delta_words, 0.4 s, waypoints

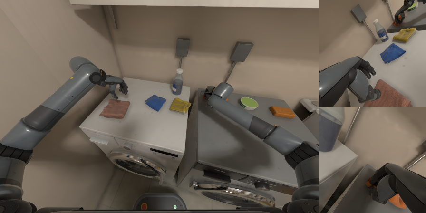R 330 496 564, 4 98 20, 24 -20 95, 2, tips 18 44 118, 25 60 122, 6 64 123, -14 66 121. L -224 387 470, 0 100 -1, -56 -1 -83, 41, tips 16 -18 123, 26 -76 124, 6 -76 124, -15 -76 121. Base. Head 0 46. Camera 1364, 0 72 70, 100 0 0

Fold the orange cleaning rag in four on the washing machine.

R away 4 tipaway 0 close 2t501509498i499492498m500494500r500494500 L right 0 tipaway 0t500500500i500500500m500500500r500500500 B500500500
